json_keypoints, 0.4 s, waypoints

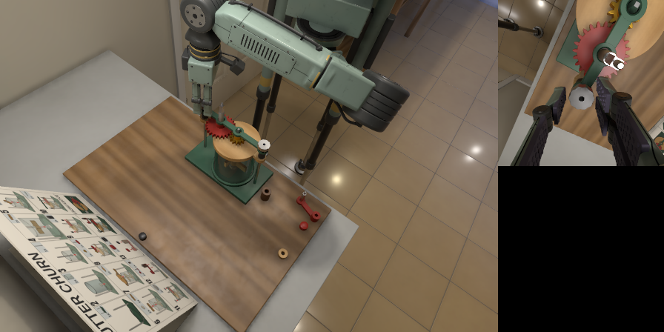R 514 -194 212, 0 0 -100, 98 21 0, 37. Base. Camera 1025 50 807, -54 -11 -84, -36 93 11
{"arm": {"points": [513.9, -193.6, 332.0, 486.1, -199.5, 212.0, 542.1, -187.7, 212.0]}, "base": [0.0, 0.0, 0.000]}

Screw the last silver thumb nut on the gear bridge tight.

{"arm": {"points": [514.2, -193.5, 331.9, 502.2, -219.2, 211.9, 526.4, -167.2, 212.0]}, "base": [0.1, 0.0, 0.000]}
